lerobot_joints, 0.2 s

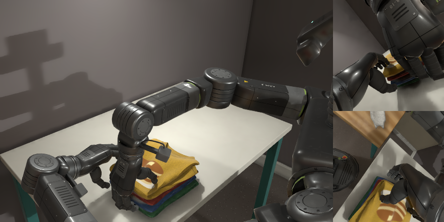R joints 107 -16 -90 61 96 -88 3, 441 164 78, -13 -53 -84, 25 80 -55, 66, tips 15 6 124, 21 87 125, 4 87 125, -13 87 122, -28 89 109. L joints 77 35 -55 62 133 -87 -78, 554 135 78, -13 -53 -84, 15 83 -54, 67, tips 15 -6 124, 21 -88 125, 4 -88 125, -12 -86 122, -28 -89 109. Torso joints 178. Base. Camera 127 630 629, 42 -77 -48, -87 -49 3
{"right_j1.pos": 107.5, "right_j2.pos": -16.1, "right_j3.pos": -90.1, "right_j4.pos": 60.8, "right_j5.pos": 95.7, "right_j6.pos": -87.7, "right_j7.pos": 3.1, "right_grip.pos": 69, "right_thumb_x.pos": 15.2, "right_thumb_y.pos": 5.8, "right_thumb_z.pos": 124.1, "right_index_x.pos": 21.1, "right_index_y.pos": 86.8, "right_index_z.pos": 125.3, "right_middle_x.pos": 3.6, "right_middle_y.pos": 87.3, "right_middle_z.pos": 125.0, "right_ring_x.pos": -12.8, "right_ring_y.pos": 86.9, "right_ring_z.pos": 121.7, "right_little_x.pos": -27.5, "right_little_y.pos": 88.7, "right_little_z.pos": 109.2, "left_j1.pos": 76.8, "left_j2.pos": 35.4, "left_j3.pos": -55.3, "left_j4.pos": 61.9, "left_j5.pos": 132.6, "left_j6.pos": -86.6, "left_j7.pos": -77.7, "left_grip.pos": 69, "left_thumb_x.pos": 15.1, "left_thumb_y.pos": -6.1, "left_thumb_z.pos": 124.0, "left_index_x.pos": 20.8, "left_index_y.pos": -88.0, "left_index_z.pos": 124.9, "left_middle_x.pos": 4.0, "left_middle_y.pos": -87.5, "left_middle_z.pos": 124.9, "left_ring_x.pos": -12.2, "left_ring_y.pos": -86.5, "left_ring_z.pos": 121.5, "left_little_x.pos": -27.9, "left_little_y.pos": -89.2, "left_little_z.pos": 109.2, "t1.pos": 177.7, "forward.pos": 0.0, "left.pos": 0.0, "turn_left.pos": 0.0}

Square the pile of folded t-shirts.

{"right_j1.pos": 107.5, "right_j2.pos": -16.1, "right_j3.pos": -90.1, "right_j4.pos": 60.8, "right_j5.pos": 95.7, "right_j6.pos": -87.7, "right_j7.pos": 3.1, "right_grip.pos": 68, "right_thumb_x.pos": 15.3, "right_thumb_y.pos": 6.6, "right_thumb_z.pos": 124.2, "right_index_x.pos": 21.2, "right_index_y.pos": 87.0, "right_index_z.pos": 125.5, "right_middle_x.pos": 3.6, "right_middle_y.pos": 87.2, "right_middle_z.pos": 125.7, "right_ring_x.pos": -12.8, "right_ring_y.pos": 86.8, "right_ring_z.pos": 121.7, "right_little_x.pos": -27.2, "right_little_y.pos": 89.4, "right_little_z.pos": 108.7, "left_j1.pos": 76.9, "left_j2.pos": 35.3, "left_j3.pos": -55.3, "left_j4.pos": 61.8, "left_j5.pos": 132.6, "left_j6.pos": -86.6, "left_j7.pos": -77.7, "left_grip.pos": 68, "left_thumb_x.pos": 15.1, "left_thumb_y.pos": -7.2, "left_thumb_z.pos": 124.0, "left_index_x.pos": 20.9, "left_index_y.pos": -87.5, "left_index_z.pos": 125.1, "left_middle_x.pos": 4.0, "left_middle_y.pos": -87.2, "left_middle_z.pos": 125.0, "left_ring_x.pos": -12.2, "left_ring_y.pos": -87.2, "left_ring_z.pos": 121.3, "left_little_x.pos": -27.9, "left_little_y.pos": -88.6, "left_little_z.pos": 109.4, "t1.pos": 177.8, "forward.pos": 0.0, "left.pos": -0.1, "turn_left.pos": 0.0}
